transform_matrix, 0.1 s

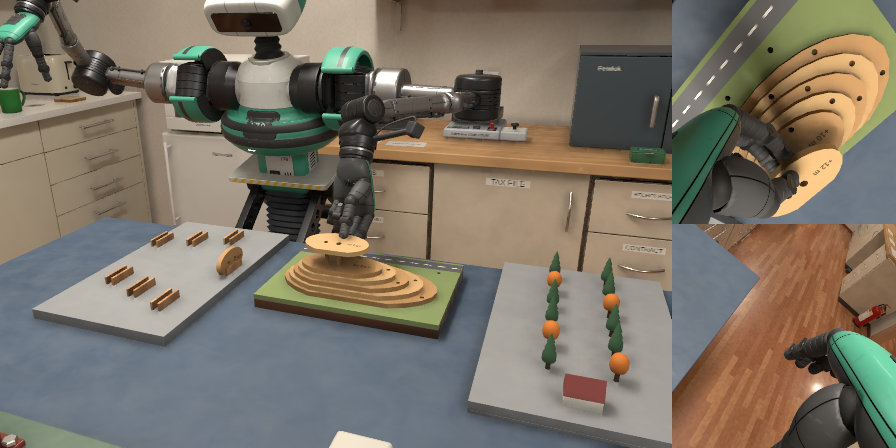R 431 -392 323, 0 -1 -100, 100 0 0, 96, tips 15 -12 123, 21 106 124, 4 106 125, -13 107 122, -28 104 102. L 546 365 109, 91 -8 -41, 40 -12 91, 2, tips 18 -47 122, 22 -65 126, 3 -64 126, -10 -40 66, -21 -39 60. Base. Camera 1371 673 453, -87 -34 -35, -36 93 -2
right matrix: -0.001 1.000 0.003 0.431 1.000 0.001 -0.005 -0.392 -0.005 0.003 -1.000 0.323; gripper: 0.096; thumb: 0.015 -0.012 0.123; index: 0.021 0.106 0.124; middle: 0.004 0.106 0.125; ring: -0.013 0.107 0.122; little: -0.028 0.104 0.102
left matrix: 0.123 0.402 0.907 0.546 0.989 -0.121 -0.080 0.365 0.077 0.908 -0.412 0.109; gripper: 0.002; thumb: 0.018 -0.047 0.122; index: 0.022 -0.065 0.126; middle: 0.003 -0.064 0.126; ring: -0.010 -0.040 0.066; little: -0.021 -0.039 0.060
base: 0.000 0.000 0.000

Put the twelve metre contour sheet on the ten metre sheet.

left matrix: 0.122 0.401 0.908 0.546 0.990 -0.120 -0.080 0.365 0.077 0.908 -0.411 0.106; gripper: 0.000; thumb: 0.017 -0.059 0.116; index: 0.022 -0.058 0.124; middle: 0.004 -0.058 0.124
